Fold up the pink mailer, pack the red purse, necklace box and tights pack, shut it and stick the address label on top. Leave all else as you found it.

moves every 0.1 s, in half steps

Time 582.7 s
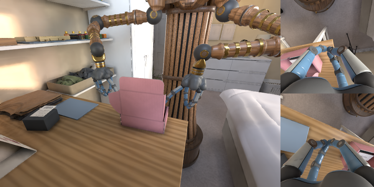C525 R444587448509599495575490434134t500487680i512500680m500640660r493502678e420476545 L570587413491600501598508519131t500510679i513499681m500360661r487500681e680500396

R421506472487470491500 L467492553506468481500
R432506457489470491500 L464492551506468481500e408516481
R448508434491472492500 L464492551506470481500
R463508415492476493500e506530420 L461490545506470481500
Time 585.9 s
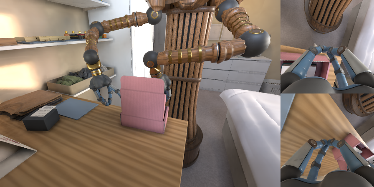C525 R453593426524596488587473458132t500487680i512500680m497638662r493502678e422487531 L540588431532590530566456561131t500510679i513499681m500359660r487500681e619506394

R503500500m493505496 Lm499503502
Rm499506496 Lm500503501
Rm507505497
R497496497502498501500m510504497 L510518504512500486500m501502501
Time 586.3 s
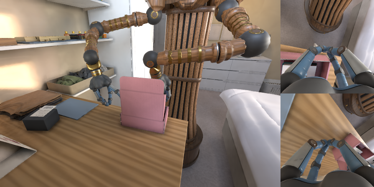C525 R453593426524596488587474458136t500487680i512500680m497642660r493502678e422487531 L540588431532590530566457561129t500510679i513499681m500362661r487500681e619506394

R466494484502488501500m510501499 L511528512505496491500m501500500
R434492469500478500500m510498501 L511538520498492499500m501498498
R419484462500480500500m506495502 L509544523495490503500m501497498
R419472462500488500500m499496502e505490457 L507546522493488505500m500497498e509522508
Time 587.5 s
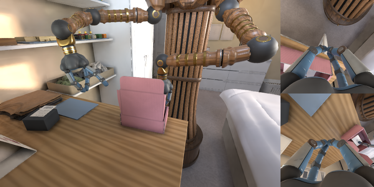C525 R432559406517598494594482470134t500487680i512500680m500641660r493502678e423468513 L538602438504600506561493579132t500510679i513499681m500359660r487500681e630512395

R565454471500500503500 Lm500506504
R586474471502500501500 Lm500507504
R596486472e515494455 Lm500507504
R591488478e513492464
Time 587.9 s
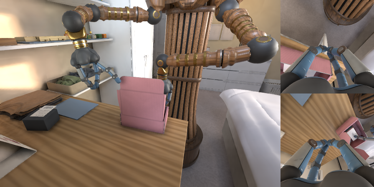C525 R449553399516599495594483470134t500487680i512500680m500641660r493502678e425463506 L538602437504600506561493579132t500510679i513499681m500359660r487500681e630512395

R563494510e502492494 Lm499507504
R534498543
R520500560 Lm498507504
R519504561 Lm498507505
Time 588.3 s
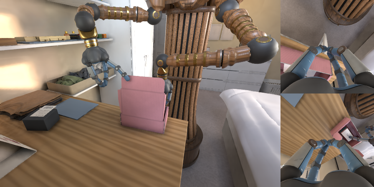C525 R457553408516598494594483470134t500487680i512500680m499641660r493502678e423461510 L538602438504600506561493579131t500510679i513499681m500359660r487500681e630513394

R518506558m501499501e489500541 Lm498508505
R520510557m502498501e491496537 Lm499508505
R520512557m503497502 Lm500508505
R520516560m503496502
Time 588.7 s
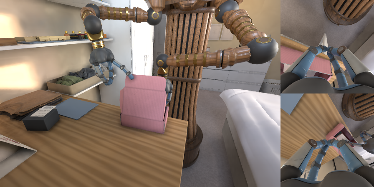C525 R461556420517598494594482469133t500487680i512500680m500639661r493502678e421461520 L538602438504600506561493579132t500510679i513499681m500359660r487500681e630513394

R518520555 Lm501509505
R516530551m503498501 Lm501509506
R513540543m503500500e496518523
R512550535m505501499e498520509
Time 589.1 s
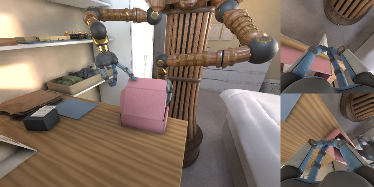C525 R464563430518598494593481468133t500487680i512500680m498640661r493502678e420464529 L538601438504600506561493579132t500510679i513499681m501359660r487500681e630513394

R508558515m507502499 Lm500509506
R503562497m508502499 Lm499509506
R497556479m508502499 Lm498510506
R492550467m503498501
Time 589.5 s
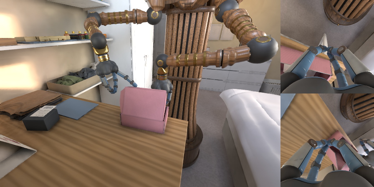C525 R463574428520598494593479469139t500487680i512500680m507645657r493502678e420472528 L538602438504600506561493579132t500510679i513499681m500359660r487500681e630513395

R490538454m497495503e511520441
R488528450m490495504e511510441 Lm499510506
R490516465m490495503 Lm500510506
Rm490495503
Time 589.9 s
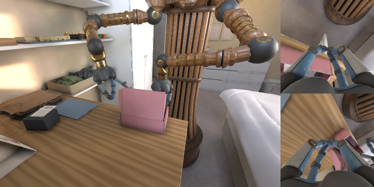C525 R461579421519598495594480471134t500487680i512500680m499641660r493502678e422475520 L538602437504600506561493579131t500510679i513499681m500360660r487500681e630513395

Rm490495502
Rm493496502 Lm500510506
Rm499497501
Rm507500500
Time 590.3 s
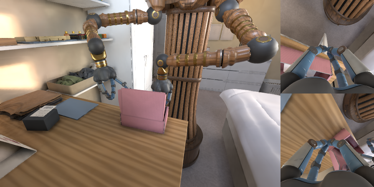C525 R461579421518598494594481471131t500487680i512500680m494637662r493502678e422475519 L538601437504600506561493579131t500510679i513499681m500360660r487500681e630513395

R497498503m510502499 Lm500509506
R488480529m510505497
R474462557m508505497 Lm499509506
R448468561500502500500m503504497
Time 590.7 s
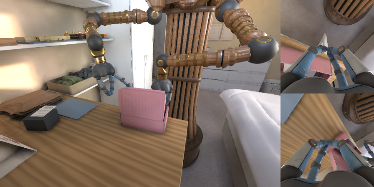C525 R457574428517598494594482470136t500487680i512500680m507643659r493502678e420472526 L538602438504600506561493579131t500510679i513499681m500360660r487500681e630513395

R428486546500502497500m496501499e493492560 Lm499510507
R417504526500500494500m494498501e497506540 Lm499510507
R418516506500500494500m494498502e500518518 Lm499511507
R429532478498500496500e503536487 Lm499512508
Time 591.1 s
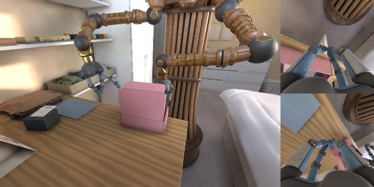C525 R439576433521597493593478470135t500487680i512500680m501641660r493502678e419473536 L538602438504600506561493579132t500510679i513499681m500359660r487500681e630513395

R441544452498500496500e508548454 Lm500512508
R449552437498500496500e512550434 Lm500512508
R461552432m500499500
R489544427498500499500 Lm500513508
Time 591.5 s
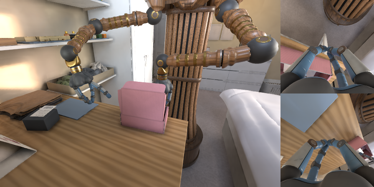C525 R429587419525596493592474470134t500487680i512500680m500640661r493502678e422483524 L538602438504600506561493579132t500510679i513499681m500359660r487500681e630513395

R520532430
R536520473
R541508520e497496516
R541500544e491492535
